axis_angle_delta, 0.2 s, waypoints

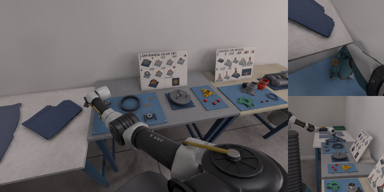R 695 -74 0, 0 0 -100, 96 28 0, 23, tips 16 20 106, 17 74 108, 6 43 74, -10 40 66, -21 39 59. Base. Head -33 43. Camera 68 -47 640, 60 -40 -69, -54 -84 1

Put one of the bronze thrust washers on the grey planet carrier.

position: 0.0 0.0 -0.6; rotation: -0.33 0.06 0.94 0.2; gripper: 2.3; thumb: 0.0 0.0 0.0; index: 0.0 0.0 0.0; middle: 0.0 0.0 0.0; ring: 0.0 0.0 0.0; little: 0.1 0.0 0.0
base: 0.0 0.1 0.0
